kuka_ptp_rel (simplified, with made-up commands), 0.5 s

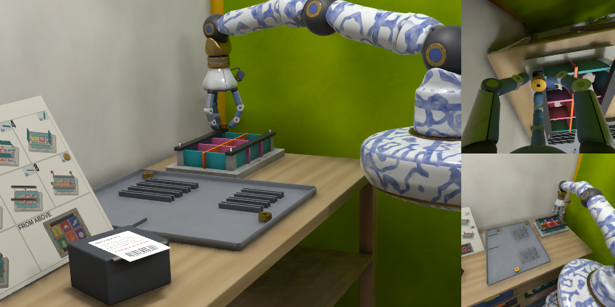R joints 22 72 23 32 -22 78 -148, 683 -180 883, -1 1 -100, -76 65 1, 36, tips 0 -26 146, 23 13 147, -22 13 147. Torso joints 538. Base. Camera -255 1605 1286, 44 -87 -24, -89 -45 -4

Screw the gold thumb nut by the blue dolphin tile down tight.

PTP_REL {A1 -0.02, A2 0.21, A3 0.12, A4 -0.40, A5 -0.01, A6 0.21, A7 -1.44}
GRIP(35.7)
